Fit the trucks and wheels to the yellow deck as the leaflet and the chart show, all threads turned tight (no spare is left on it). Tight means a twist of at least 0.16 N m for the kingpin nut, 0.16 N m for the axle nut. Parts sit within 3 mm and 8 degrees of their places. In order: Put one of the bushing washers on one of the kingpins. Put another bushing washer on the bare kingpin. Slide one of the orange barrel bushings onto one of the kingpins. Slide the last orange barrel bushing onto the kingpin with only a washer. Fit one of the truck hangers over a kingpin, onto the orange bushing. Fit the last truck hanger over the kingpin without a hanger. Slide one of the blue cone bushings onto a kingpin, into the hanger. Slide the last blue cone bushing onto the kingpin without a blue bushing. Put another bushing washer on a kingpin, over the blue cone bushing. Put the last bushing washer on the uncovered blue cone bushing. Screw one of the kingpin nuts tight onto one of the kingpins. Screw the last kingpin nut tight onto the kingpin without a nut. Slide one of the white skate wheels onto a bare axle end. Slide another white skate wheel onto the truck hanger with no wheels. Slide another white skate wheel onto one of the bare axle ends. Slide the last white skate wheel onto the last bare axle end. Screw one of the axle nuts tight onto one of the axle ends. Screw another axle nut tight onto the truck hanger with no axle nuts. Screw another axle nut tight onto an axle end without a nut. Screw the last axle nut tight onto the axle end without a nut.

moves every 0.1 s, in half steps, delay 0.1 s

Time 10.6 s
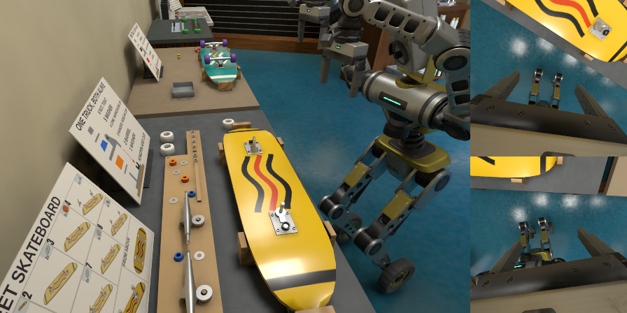C534 R566566532500600500457500590110e600546587 L570577450500600500457500590110e636549442

hold
B503500504
B510500513
B520500527
L498502496 B530501541
R498502496 B539502552
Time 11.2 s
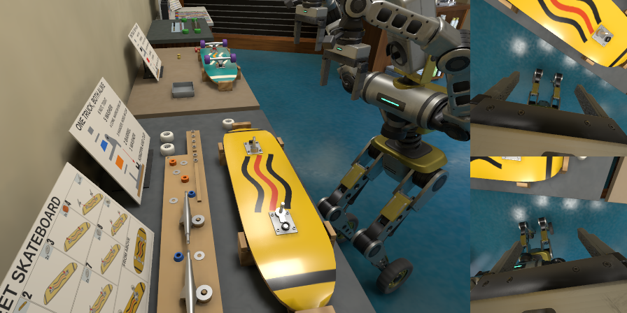C534 R562566527500600500454500589110e593546582 L569577445500600500454500589110e635549439

B546503561
B552503569
R499500497 L501500498 B555504574
R499500497 B556504576
L501500498 B556504576
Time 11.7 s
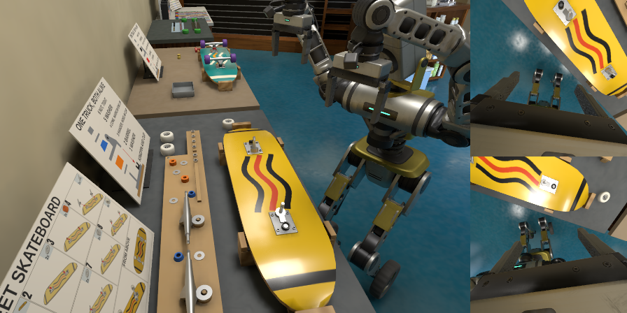C534 R539567484500600500433500574110e559546550 L567577407500600500433500574110e633549421

B554504573
B549503567
B543502559
B536502549
B528501537
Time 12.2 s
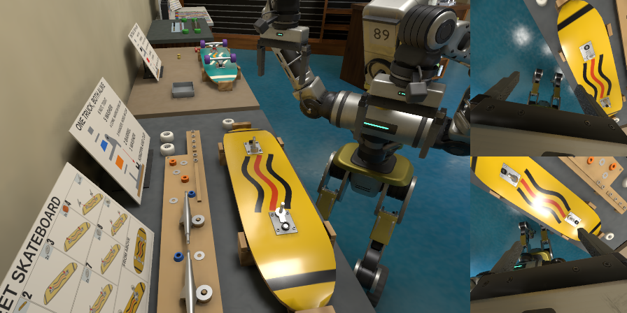C534 R528567440500600500416500555110e530546507 L574577371500600500416500555110e635549401

B518501524
R499498504 L499498504 B508500510
B502500497
R499500504 B502500486
B505500475
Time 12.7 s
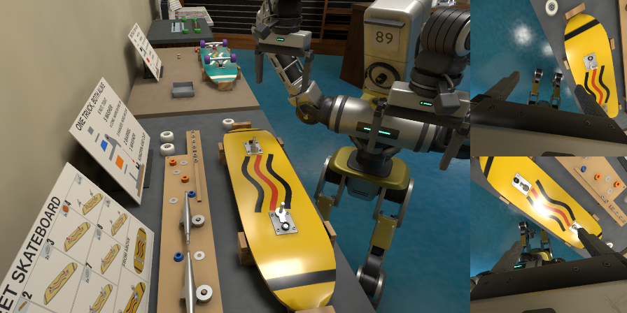C534 R527566430500600500414500551110e524546492 L576577364500600500414500551110e636549394

L497502498 B509499465
R499500502 B512499455
B514499446
L499500502 B515500438
B517499432
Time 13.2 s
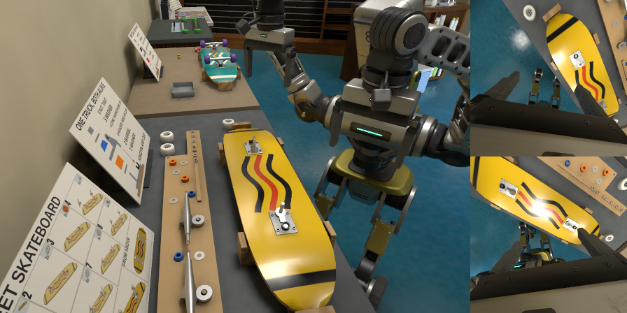C534 R518566441500600500423500564110e525546502 L556577367500600500423500564110e622549389

R499500502 B518499426
B519498422
B519499420
B519499419
B519499420
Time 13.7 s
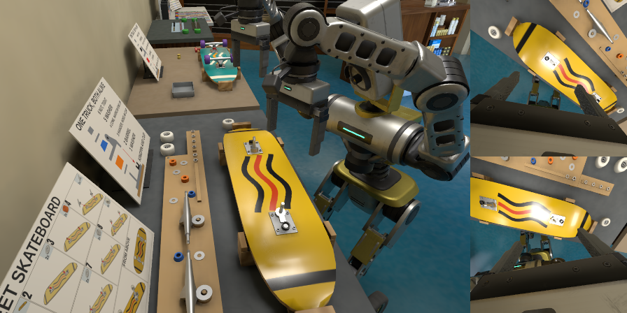C534 R507567462500600500444500583110e531546519 L524577381500600500444500583110e593549384

B519498422
B518498425
B517499430
B515499437
B513499445
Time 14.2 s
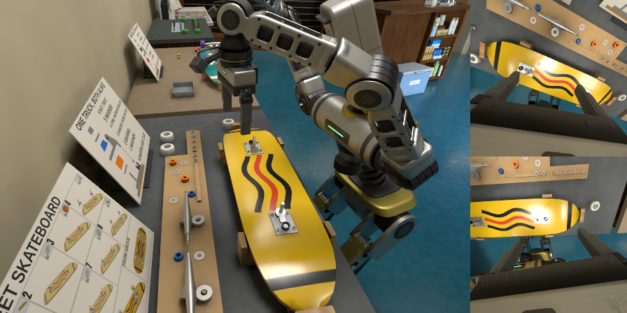C534 R503567486500600500469500595110e542546534 L497577403500600500469500595110e564549387

B511500454
R501500498 B509500463
B506500473
L501500498 B504500484
R498500499
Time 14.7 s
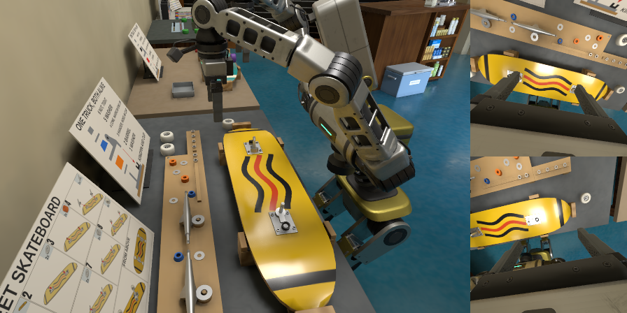C534 R504567498500600500483500598110e550546541 L485577417500600500482500598110e548549392

L501500496
hold
hold
hold
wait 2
R497498508499502502500
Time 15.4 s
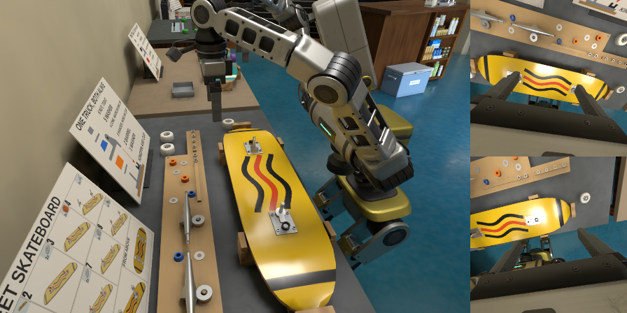C534 R503567498500600500483500599110e550546541 L485577417500600500483500599110e547549392

R494494523495508504500
R492490543489514505500
R490486564485518507500e524516539
R488486584482524509500e533522547
R487490603476530510500e535532558
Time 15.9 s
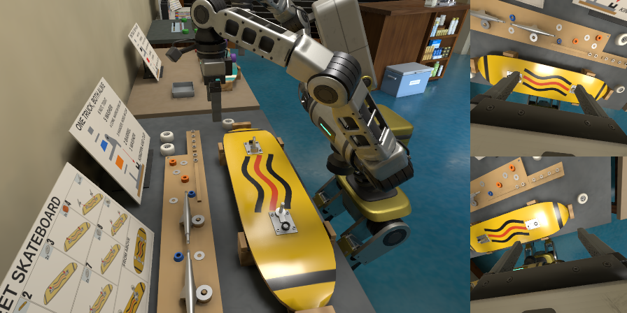C534 R502565506496600493492506599110e553548547 L485577417500600500483500599110e547549392

R488500619472532509500e535544566
R488512630468534507500e535556568
R490528637465536505500e531568570
R490548637463536504500e527580570
R488568630463532501500e522592564
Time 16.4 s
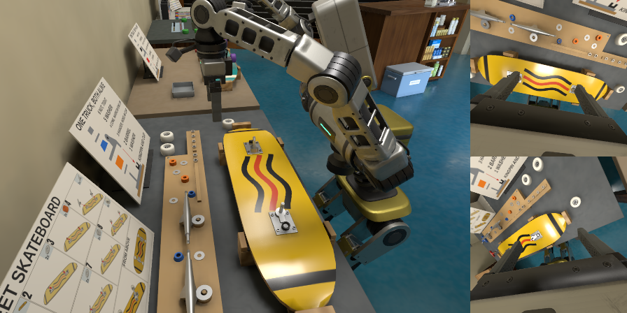C534 R499566538483594469520534592110e562561564 L485577417500600500483500599110e547549392

R484588618461528497500e510598556
R478606599460524494500e499604548
R470618574462518491500e488606535
R463624547466512489500e473600525
R456622521469506488500e466596513
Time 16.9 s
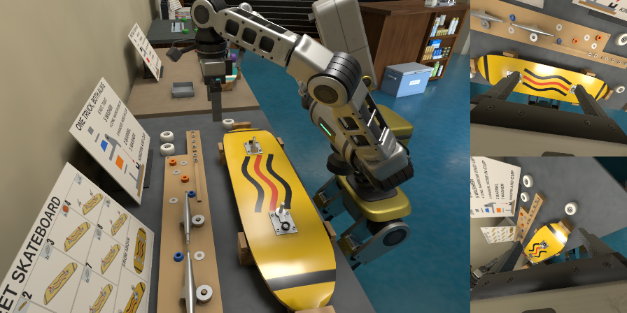C534 R494590567475578443541562567110e563588578 L485577417500600500483500599110e547549392

R452616496473502486500e457588502
R450608477477498487500e455580495
R451594466482496487500e454566490
R455578459485494490500e451552486
R460560455490492490500e456540482
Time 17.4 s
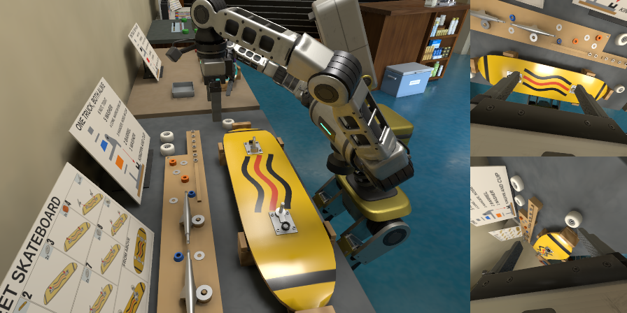C534 R480622564484563424550571549110e552611579 L485577417500600500483500599110e547548392

R468548458493492493500
R475534466495494497500
R484522477497496498500
R494510488
hold
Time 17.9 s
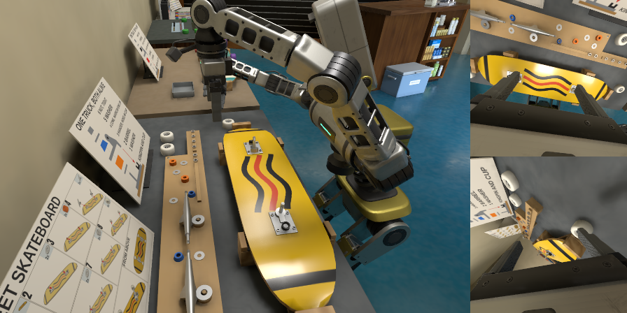C534 R473632555492560420551571548110e543619574 L485577417500600500483500599110e547549392

hold
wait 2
R498500499
R498502496500498500500
R494504488500496500500e492498497
R490506476500494500500e489500495
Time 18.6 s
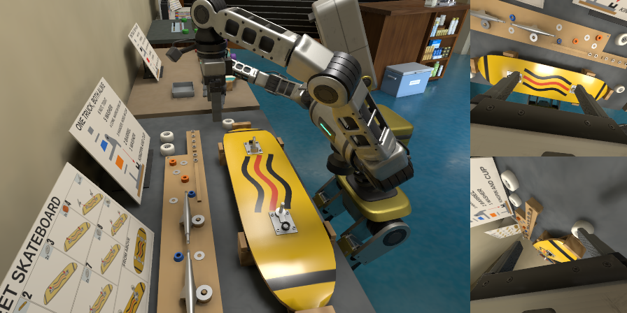C534 R473632555492560420551571548110e543619574 L485577417500600500483500599110e547549392

R487506466500492500500e481502492
R484508457501488498500e473504486
R479508446503484499500e469502481
R477506435503480502500e464500478
R476502425505478503500e457496475
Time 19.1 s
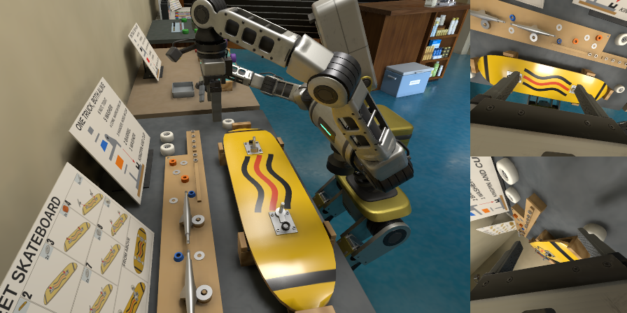C534 R469634545500560420546571553110e537620571 L485577417500600500483500599110e547549392

R476496418509476504500e454490471
R475492412511474505500e451482466
R477486411514474507500e447470464
R481482411519472508500e450462460
R485476412522472510500e455458459
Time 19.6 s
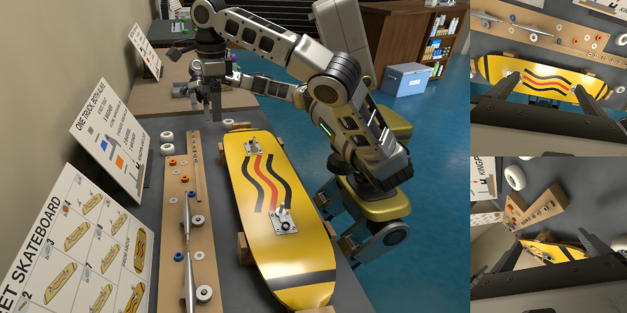C534 R463634525513566426532568566110e524616563 L485577417500600500483500599110e547549392

R489472417525474513500e457450456 Le500502500
R491468425529476515500e460440455
R493464437530476516500e472434456
R496462446532478517500e476430457
R496462456533482516500e485430458
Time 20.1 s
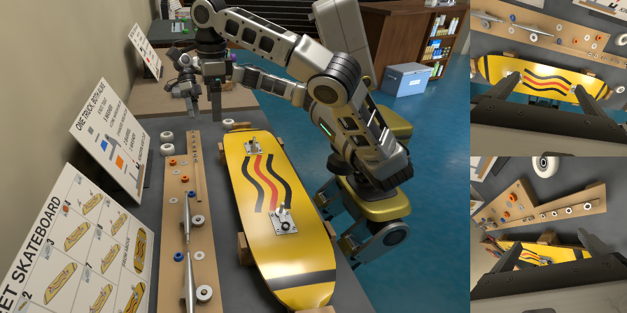C534 R460625502521585451504549587110e513601551 L485577417500600500483500599110e547549392

R496462468534486518500e493428461
R495462479532490517500e501432464
R496462488530492516500e506436467
R497464493527494517500e509442472
R498466499524496514500e512450476
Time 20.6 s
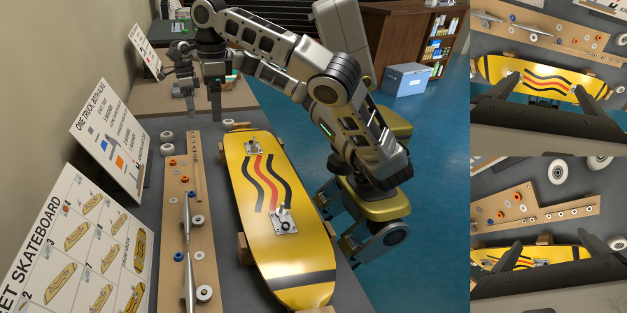C534 R459616495512597478488523596110e511583541 L485577417500600500483500599110e547549392

R499470502521498512500e511458481
R498476503518500510500e510466485
R499482504512500508500e510474490
R501490503507500505500
hold
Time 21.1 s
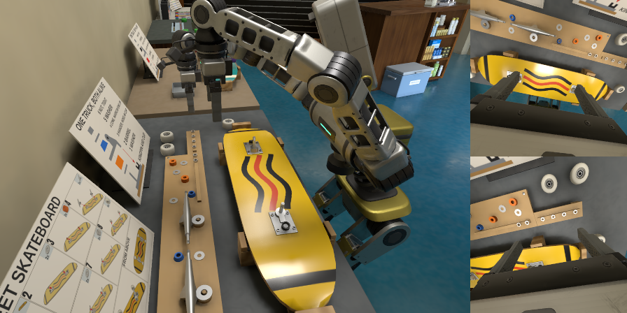C534 R458608495501600499484501599110e514572536 L485577417500600500483500599110e547549392

R500500500
hold
hold
R495514479500500500460
R490528459500500500460
R484544435500500500460
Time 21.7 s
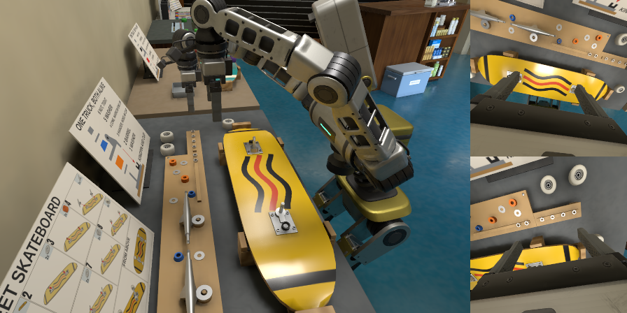C534 R458608495500600500484500599110e514572535 L485577417500600500483500599110e547549392

R481554421500500500460
R479562410500500500468
R477564406e471520426
R477564406
R479564408
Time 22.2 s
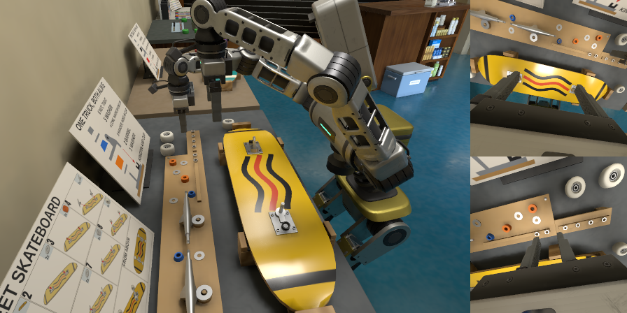C534 R453623472500600500484500599033e506577520 L485577417500600500483500599110e547549392

R481562419
R483554430
R488542450
R491532467
R496516485
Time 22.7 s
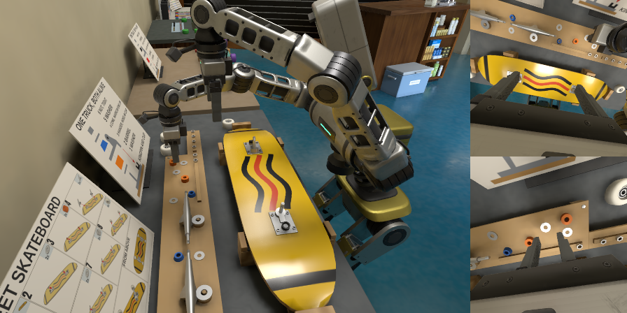C534 R449637453501600500484500599033e502586501 L485577417500600500483500599110e547549392

hold
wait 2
R500500500
hold
hold
R498518503
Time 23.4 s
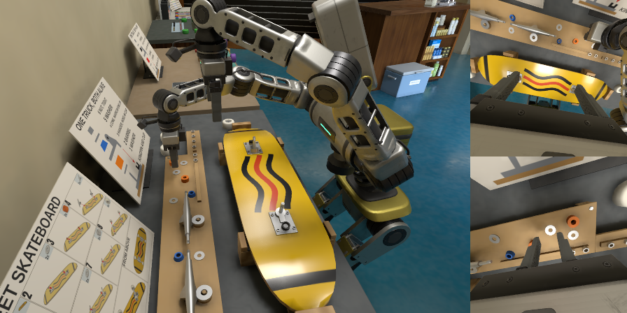C534 R448640451500600500484500599033e502588499 L485577417500600500483500599110e547549392

R497534508
R498544506e495512507
R499542504
R500534500
R499526502
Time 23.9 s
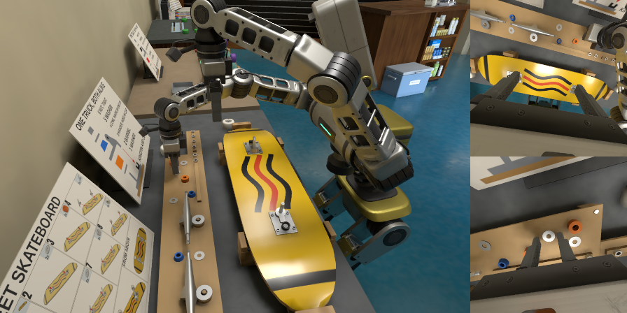C534 R448648452500600500484500599033e501590500 L485577417500600500483500599110e547549392

R500516500
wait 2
R500506500
R500504500
R500502500
hold
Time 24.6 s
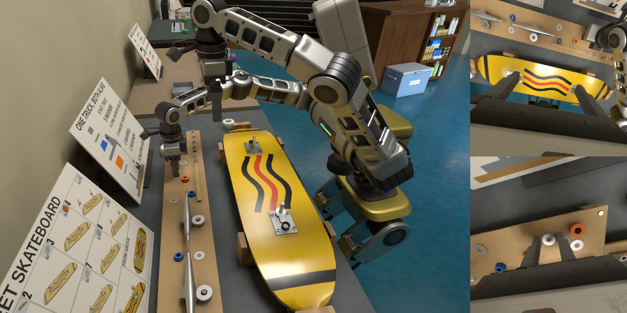C534 R448650452500600500484500599033e500592501 L485577417500600500483500599110e547549392

hold
R500502500500500500467
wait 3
R500496500
R500486500
R512470504
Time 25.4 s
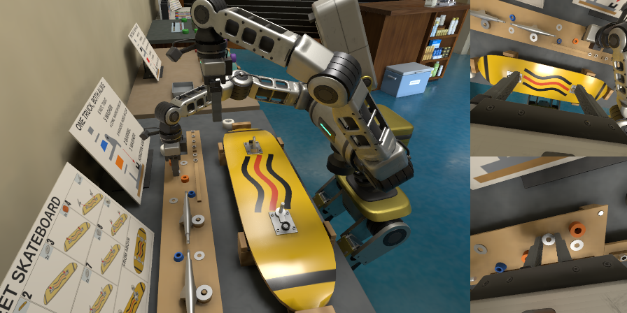C534 R448650452500600500484500599025e500592501 L485577417500600500483500599110e547549392

R532460510497500501500
R557456520494500498500
R581456527491500496500e519454591
R597456533488500496500e528454600
R603456535488500496500e535462600
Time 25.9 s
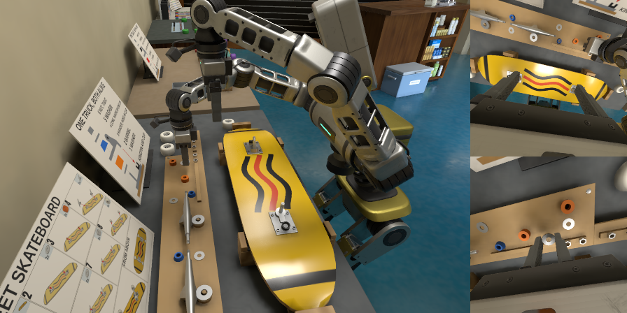C534 R459640455500600496484504599025e503583514 L485577417500600500483500599110e547549392

R605456534488500496500
R605456534489500495500
R605458534491500496500
R604458533490498498500e548488575
R604458533488498496500e551490570
